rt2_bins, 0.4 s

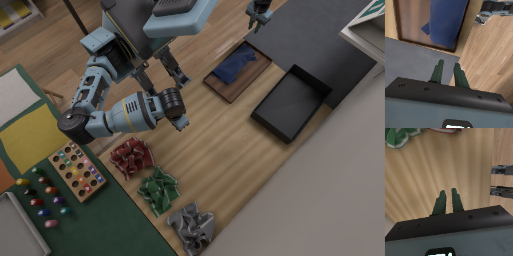R 452 -237 149, 0 -1 -100, -100 3 0, 15. L 339 391 115, 0 0 -100, -100 -4 0, 26. Base. Camera 719 -407 1004, -23 23 -94, 70 71 0

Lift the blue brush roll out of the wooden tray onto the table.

0 128 128 128 128 128 128 221 128 128 128 128 128 128 195 127 140 128
